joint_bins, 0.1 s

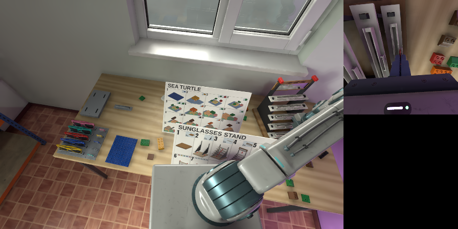R joints 62 65 7 78 -9 40 -147, 384 -493 69, 0 5 -100, -100 -8 0, 1. Torso joints 596. Base. Head 0 57. Camera -7 149 870, 54 0 -84, -1 -100 0

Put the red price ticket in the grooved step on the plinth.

127 128 127 129 127 127 129 0 128 128 128 128 128 128
